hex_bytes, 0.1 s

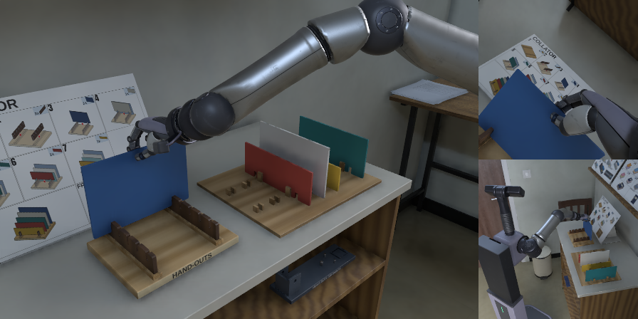R -185 351 729, -40 90 16, -65 -41 64, 0, tips 16 44 99, 20 56 106, 6 55 106, -8 34 55. Base. Camera 524, 0 44 90, 100 0 0

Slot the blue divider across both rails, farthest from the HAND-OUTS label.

7FE7EB81D800800800FFF800800800800800800800800800800800800800800800
